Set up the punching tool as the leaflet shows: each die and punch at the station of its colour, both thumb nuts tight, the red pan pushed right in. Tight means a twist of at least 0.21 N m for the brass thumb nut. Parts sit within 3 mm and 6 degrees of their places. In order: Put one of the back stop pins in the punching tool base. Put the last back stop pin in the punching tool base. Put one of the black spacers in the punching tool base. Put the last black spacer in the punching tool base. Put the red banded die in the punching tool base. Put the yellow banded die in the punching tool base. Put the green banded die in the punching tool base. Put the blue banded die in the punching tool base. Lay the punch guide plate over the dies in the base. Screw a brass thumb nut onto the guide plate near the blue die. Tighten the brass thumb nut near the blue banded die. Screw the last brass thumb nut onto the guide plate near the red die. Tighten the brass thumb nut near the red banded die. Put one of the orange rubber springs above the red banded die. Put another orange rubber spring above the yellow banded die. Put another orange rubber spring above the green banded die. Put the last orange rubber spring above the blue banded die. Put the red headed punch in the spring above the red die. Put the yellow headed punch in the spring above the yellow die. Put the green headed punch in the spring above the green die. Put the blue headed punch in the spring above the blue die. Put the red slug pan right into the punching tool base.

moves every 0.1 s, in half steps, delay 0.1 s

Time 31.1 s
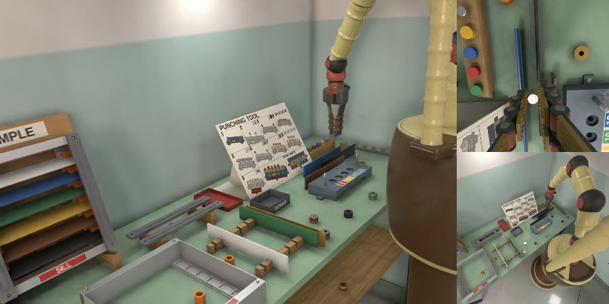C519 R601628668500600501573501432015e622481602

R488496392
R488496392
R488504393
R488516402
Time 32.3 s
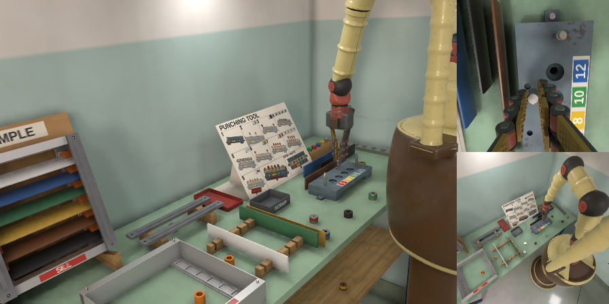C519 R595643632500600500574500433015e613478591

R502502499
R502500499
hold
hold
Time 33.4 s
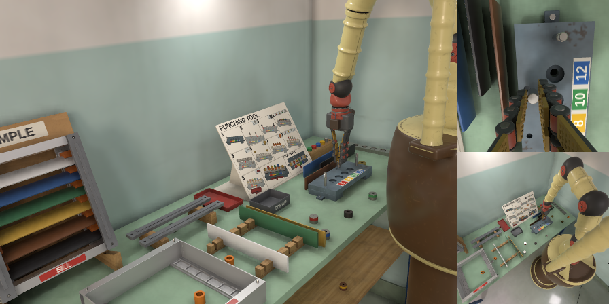C519 R596645632500600500574500433015e613479592

hold
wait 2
R499498502
R496500507
R496500507
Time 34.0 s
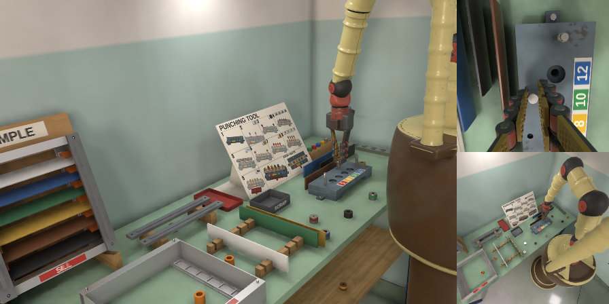C519 R595645632500600500574500433015e613480592

R497498505
R499496502
R501496502
hold
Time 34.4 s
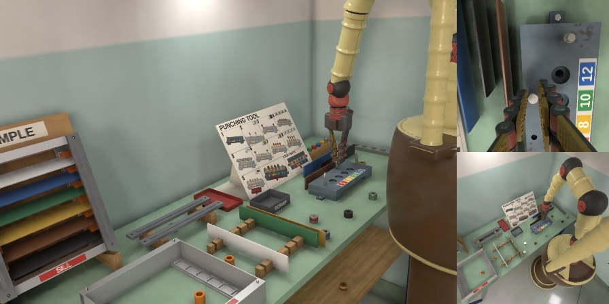C519 R594645634500600500574500433015e613480593

hold
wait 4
R502504499
R502510499
R501512498
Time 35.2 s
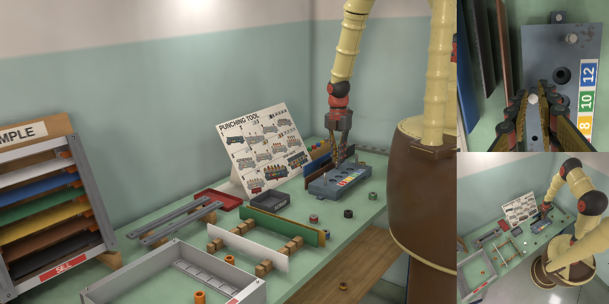C519 R594646634500600500574500433015e613481593

R501510498
R501506498
hold
hold
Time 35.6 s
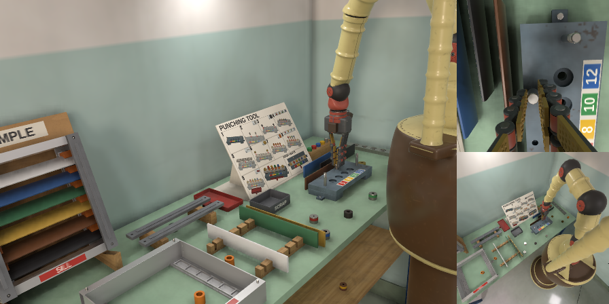C519 R594648634500600500574500433015e612483594

R504498499500500500515
hold
hold
R501498498
hold
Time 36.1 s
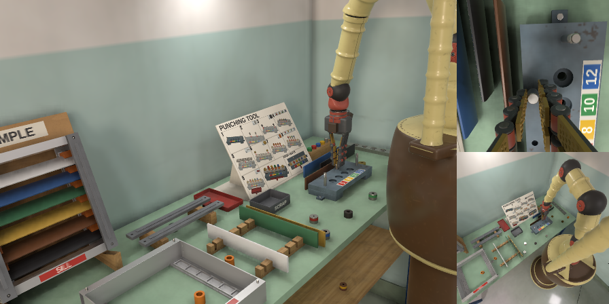C519 R595648634500600500574500433018e612483594

hold
hold
hold
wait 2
R502474499
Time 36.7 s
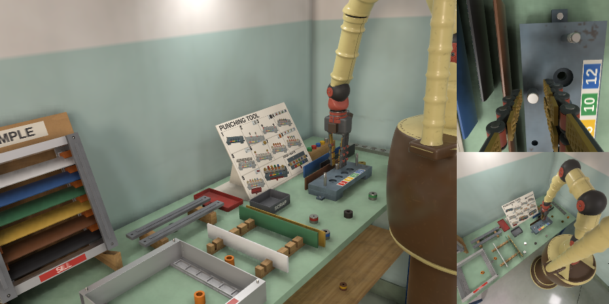C519 R594648634500600500574500433030e612483594

R503448505
R503428528
R506426552
R508450583500502500500
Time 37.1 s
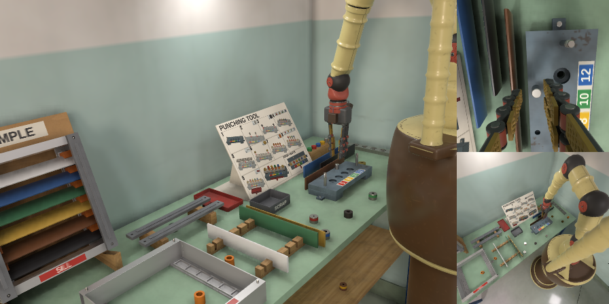C519 R595637638500600501574500433030e614477591

R510478605
R511498611
R512498613
R511496609
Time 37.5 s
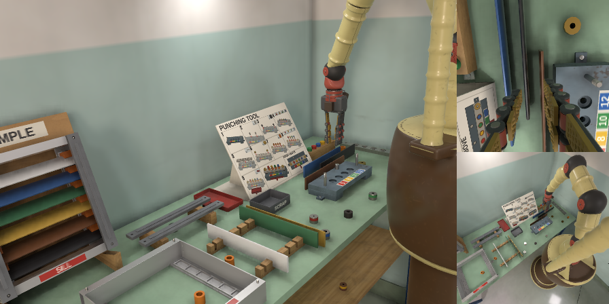C519 R596633660500600499574499432030e618479598

R510494607
R510496607
R511496609
R509498611502502501500
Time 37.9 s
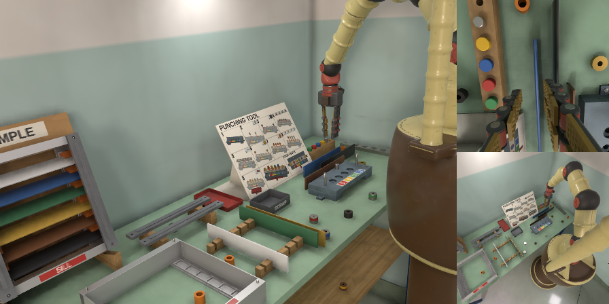C519 R599633683500600499574499432030e620490608

R509498609
R509498603
R508498591
R505508559
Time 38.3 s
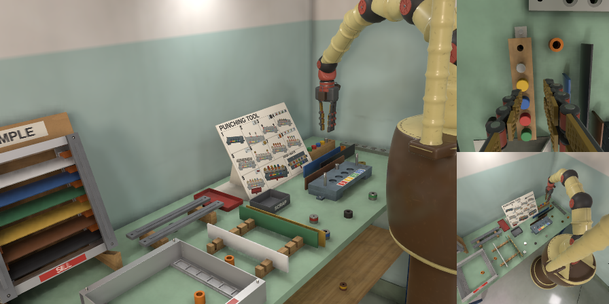C519 R601633707500600499573499431030e622506618

R503518526
R501520504
R499510498
R499504496
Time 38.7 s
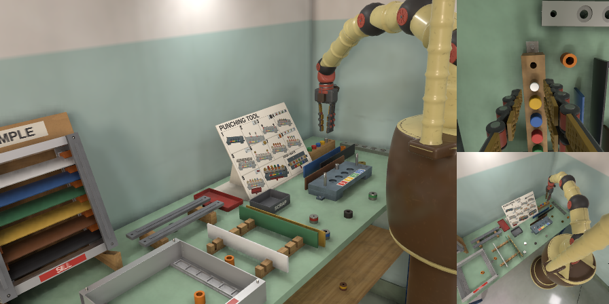C519 R601637713500600500573500431030e623517622

hold
R499498496
hold
hold
hold
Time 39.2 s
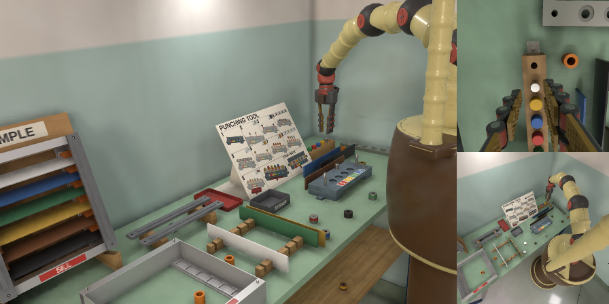C519 R601638713500600500573500431030e622518622

R498494494
hold
hold
hold
R503512495
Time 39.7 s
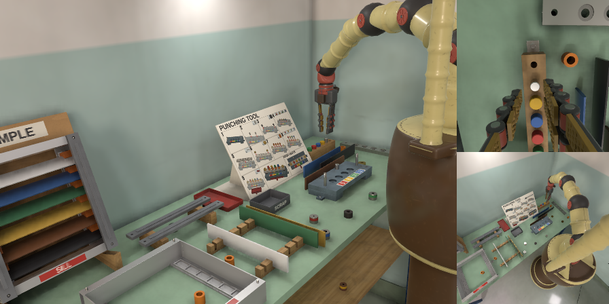C519 R601638713500600500573500431030e622517622

R505526495
R505534495
R503528497
R501520498
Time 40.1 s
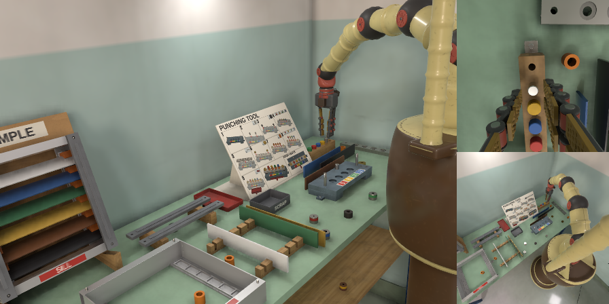C519 R602643712500600500573500431030e622521622

R501512496
R501502496
hold
hold
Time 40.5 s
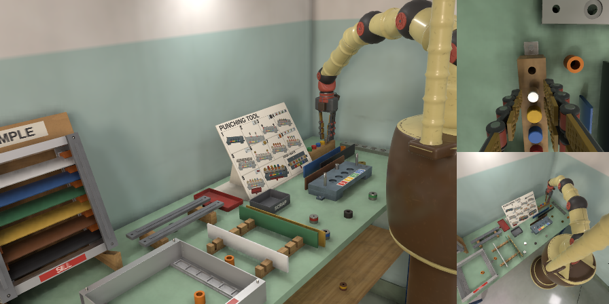C519 R602647713500600500573500431030e623524623

R499496496
R499496496500500500470
hold
hold
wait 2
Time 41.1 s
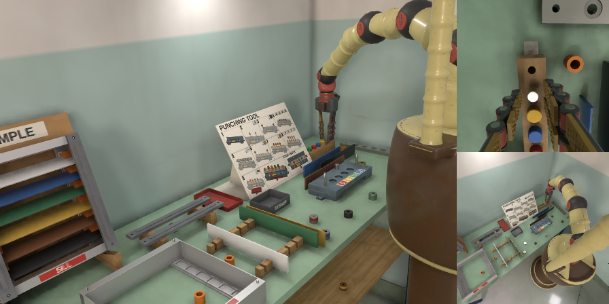C519 R602647712500600500573500431030e623524623

hold
hold
hold
hold
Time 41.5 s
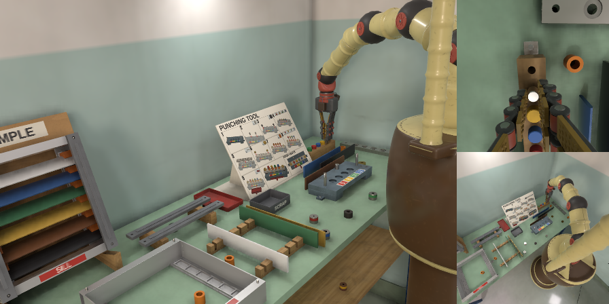C519 R602647712500600500573500431014e623524623

hold
hold
hold
R501474496
R500448494
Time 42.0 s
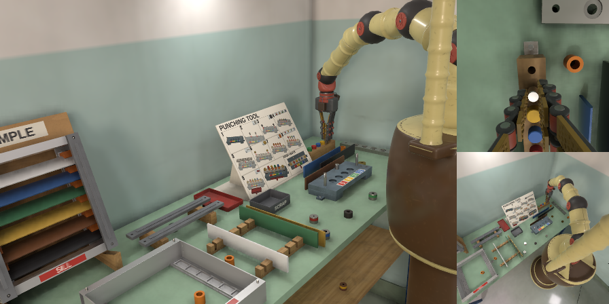C519 R602647712500600500573500431014e623524623

R497422480
R491416457
R483432430
R478456409
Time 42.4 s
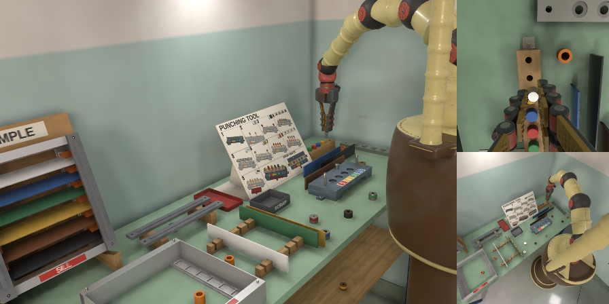C519 R601633709500600501573501431014e622509619

R476482397
R476492395
R475498393
R476496395
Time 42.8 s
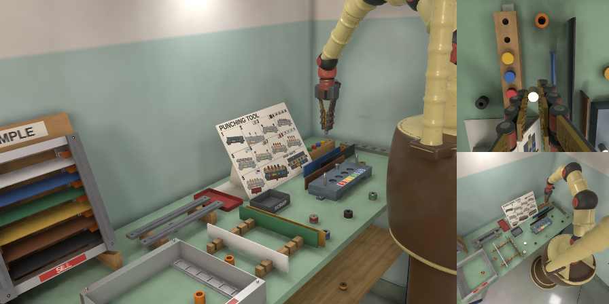C519 R596628688500600501573501431014e619491609

R476496395
R478496394
R478496394
R478496394
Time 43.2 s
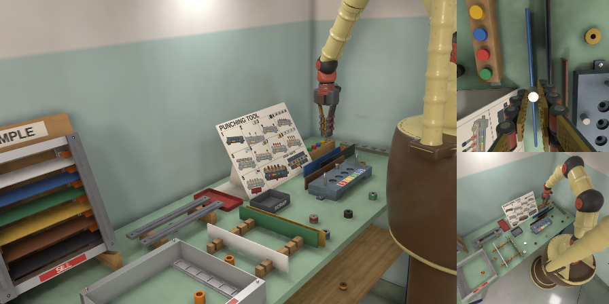C519 R591628666500600501573501432014e616480599

R478498394
R478498396
R478496396498498499500
R478498396
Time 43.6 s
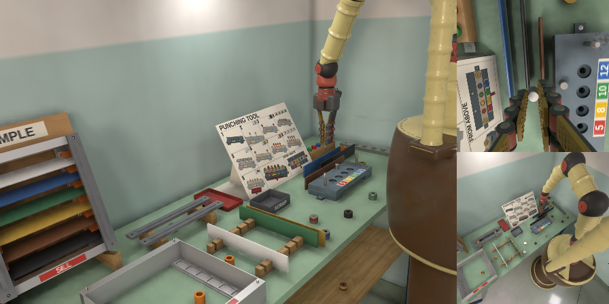C519 R585628643500600501573501432014e612472588

R479506398
R482516403
R488538433
R494556462
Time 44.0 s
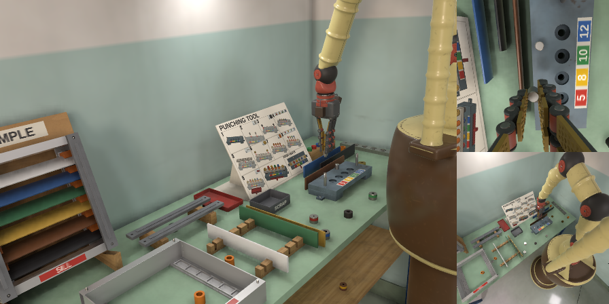C519 R580630622501600501574500432014e607468579

R498554486
R501538498
R504520499
R505512497
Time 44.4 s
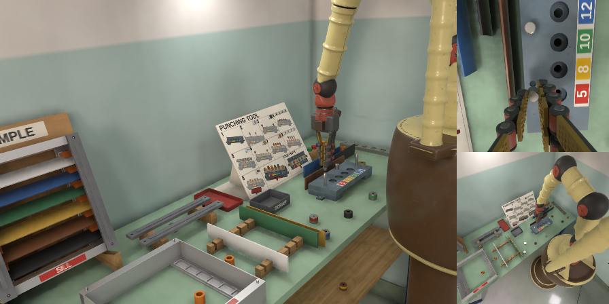C519 R578641617501600500574499432014e602476582

R504506499
R502504499
R502502499
hold
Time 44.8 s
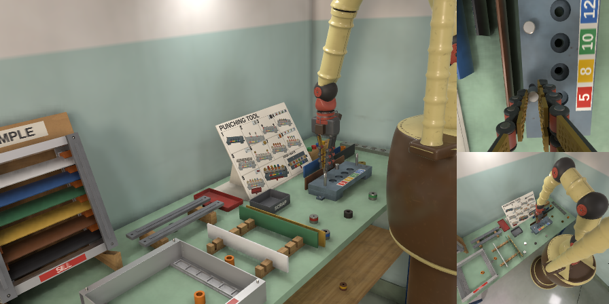C519 R579644617500600500574500432014e601478583

hold
hold
hold
R502498499
R502498499
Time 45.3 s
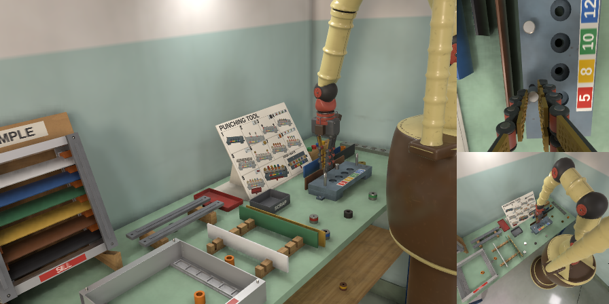C519 R579644617500600500574500432014e601478583

hold
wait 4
R504498501
R505498503
hold
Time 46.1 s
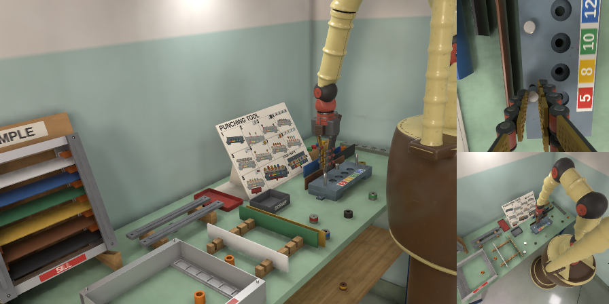C519 R579644617500600500574500432014e601478583

hold
hold
R501500498
R501506498
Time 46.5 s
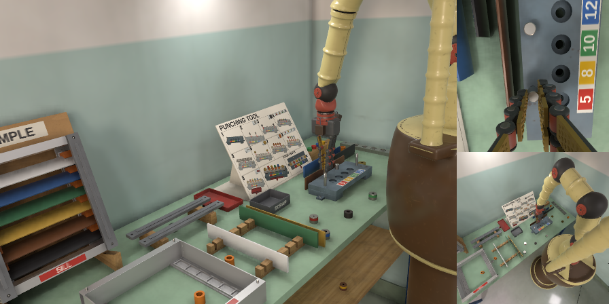C519 R579645617500600500574500432014e602478584

R501508498
R501508498
R502508499
R502508499
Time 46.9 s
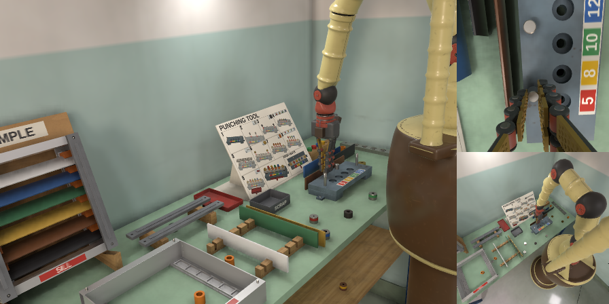C519 R579647617500600500574500432014e601480584

R502504499
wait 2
R504498499500500500510
R504498499500500500507
hold
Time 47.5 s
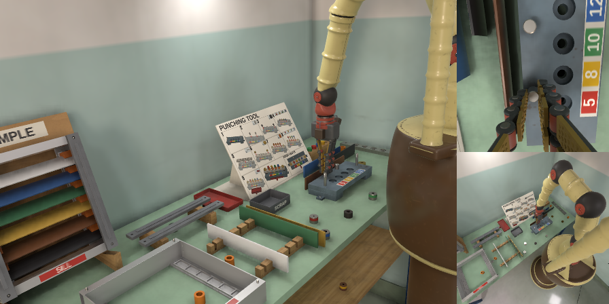C519 R579648617500600500574500432014e600481585

hold
hold
hold
hold
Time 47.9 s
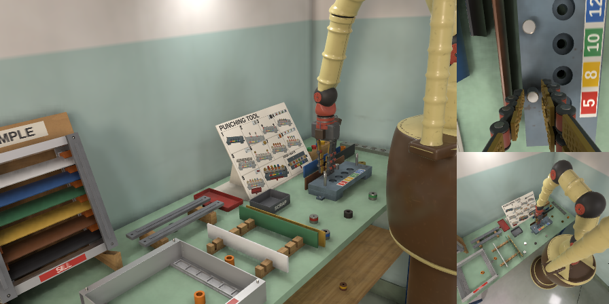C519 R579648617500600500574500432024e600481585

hold
hold
hold
hold
R502482499
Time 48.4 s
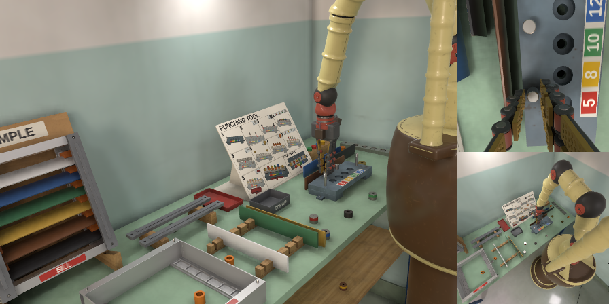C519 R579648617500600500574500432021e600481585

R502470499
R502476499
R503490497
hold
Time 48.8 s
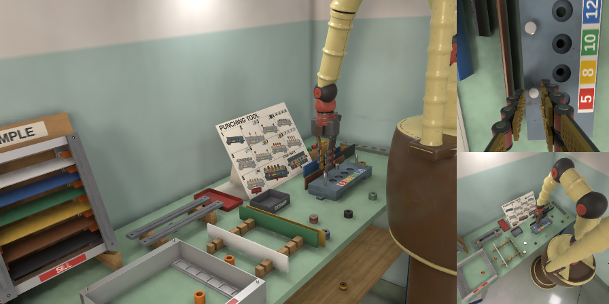C519 R579645617500600500574500432021e601478583

hold
R503476495500500500521
R505452486
R506442461
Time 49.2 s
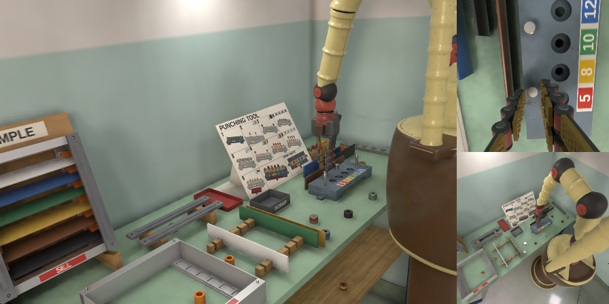C519 R579643617501600500573499432021e602477583

R509448431
R511466408
R510486400
R511498396
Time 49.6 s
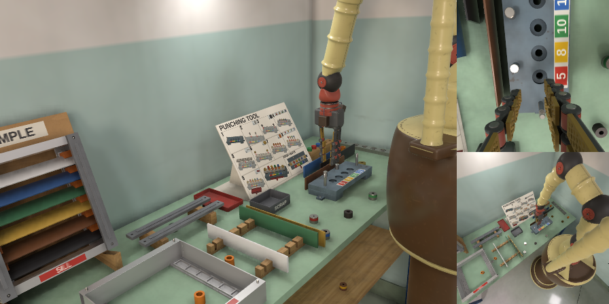C519 R580633604500600501573500432036e604466572

R512498397
R513498395
R513498395
R513498395
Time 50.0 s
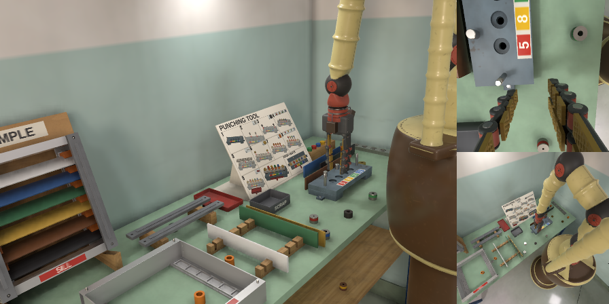C519 R582633581500600501573500432042e601463561

R514500397
R512514412
R509530433
R507536463
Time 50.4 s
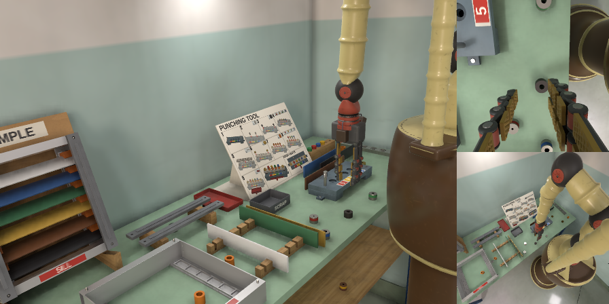C519 R584634560500600500574500432042e597462551

R503534489
R500522500
R502512499
R502502499501500502500
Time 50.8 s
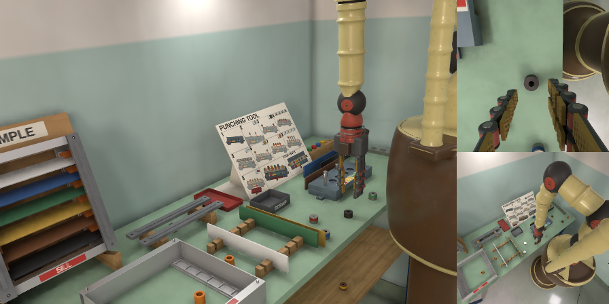C519 R584642555501600500573499432042e592469550

hold
hold
hold
hold
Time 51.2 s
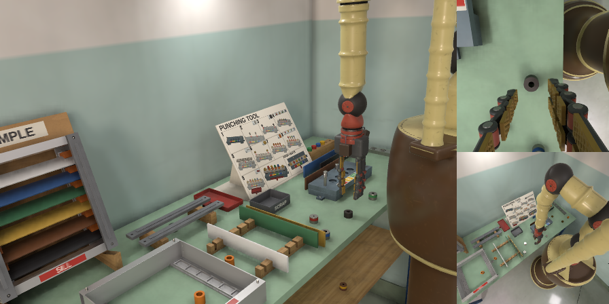C519 R584643555500600500573500432042e593470549

hold
R499516498e475518513
R497534497
R498550499
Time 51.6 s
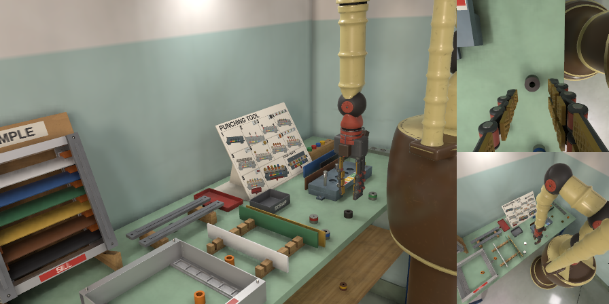C519 R584644555500600500573500432042e592471550

R500554500
R502550499
R503540497
R503526497
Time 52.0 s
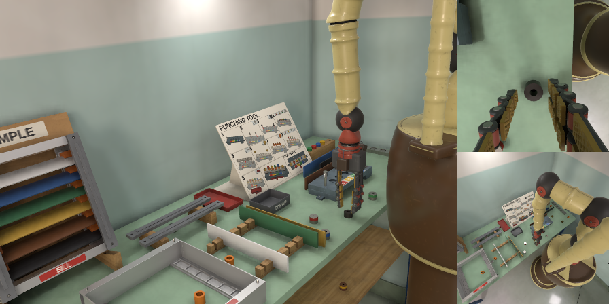C519 R583656555500600500573499432042e585482554

R504514499
R502504501
R502500499
hold
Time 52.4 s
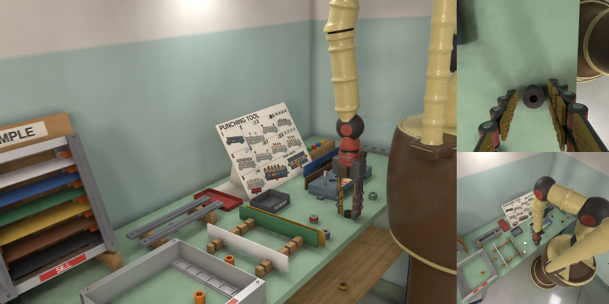C519 R583660555500600500573500432042e583487555

hold
R502496499500500500460
R502496499500500500460
R502498499500500500460
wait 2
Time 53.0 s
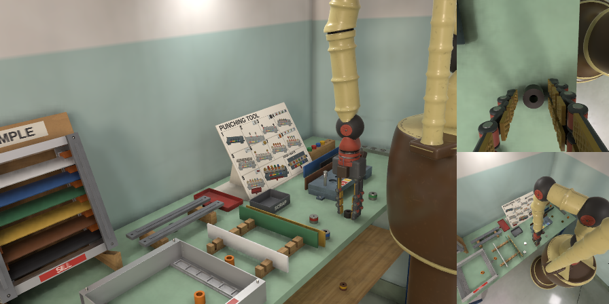C519 R583660555500600500574500432042e583487555

R504496499500500500462
hold
hold
hold
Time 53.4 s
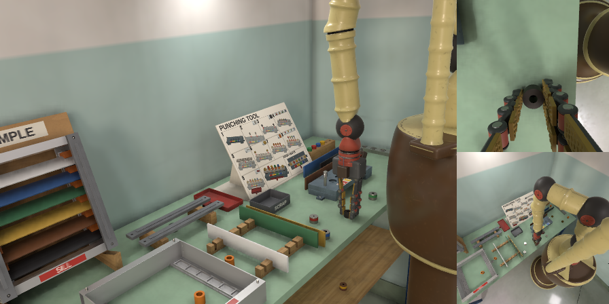C519 R583660555500600500574500432027e583487555

hold
hold
hold
R502472499
R502446499
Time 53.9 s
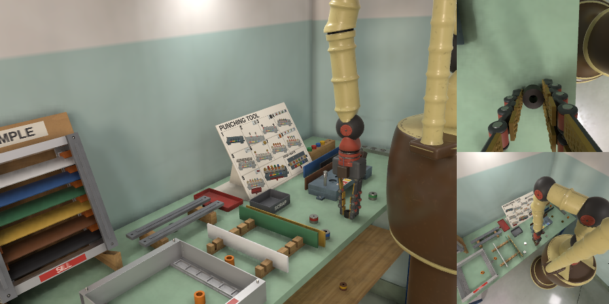C519 R583660555500600500574500432026e583487555

R502418499
R504402501500500500500
R510398520
R518412543
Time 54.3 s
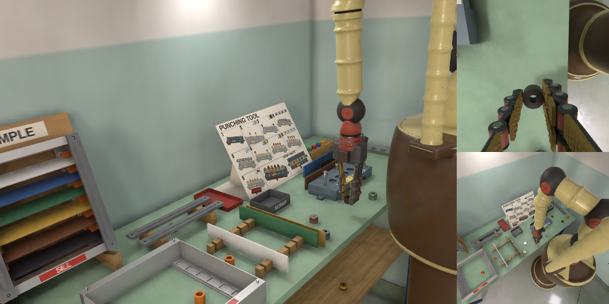C519 R583645555500600500574501432026e591471551

R527444571
R535476592
R538492604
R541496605
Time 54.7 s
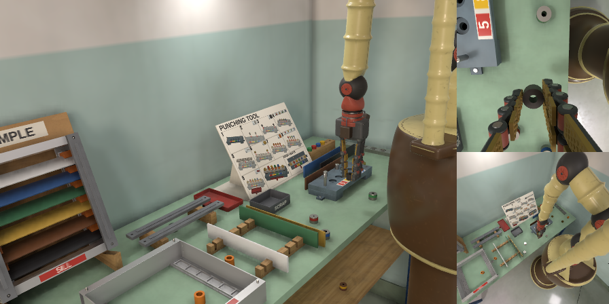C519 R588632569500600500574500432026e603461556

R542498603
R541498601502500499500
R542496603
R542496603
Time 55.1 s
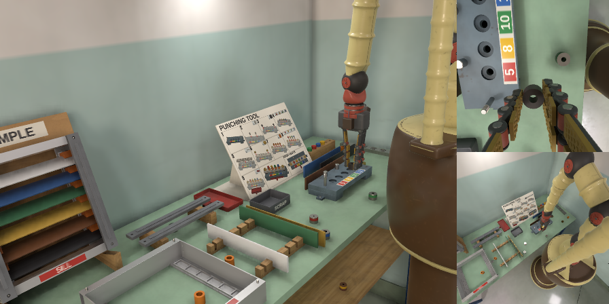C519 R596632591499600499574500432026e612462569

R540498603
R541498605
R541498605
R540498603
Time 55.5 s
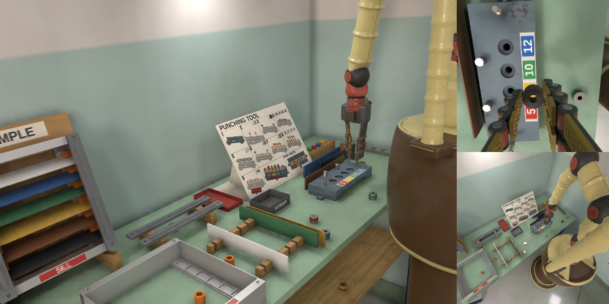C519 R605632613500600499573500432026e620465579

R538498595
R535498584
R527502563
R518504543
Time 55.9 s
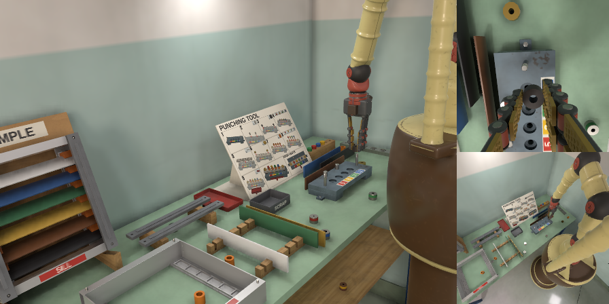C519 R613632634500600499573500432026e626469588

R510510520
R503512505
R500508500
R500504500
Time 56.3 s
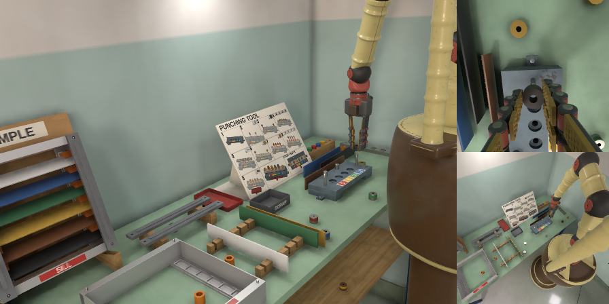C519 R615635640500600500574500432026e627472592

R501502498
R501502498
hold
hold
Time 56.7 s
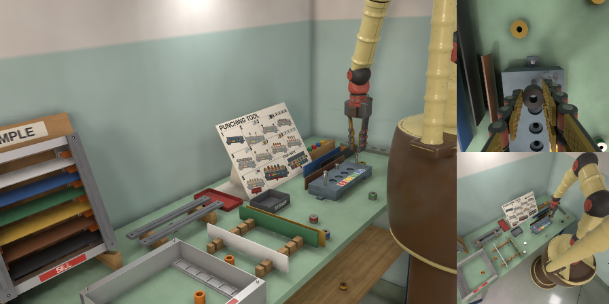C519 R615636640500600500573500432026e627473593

R501496498
hold
hold
hold
hold
R499496498
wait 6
R503500497
R503504495
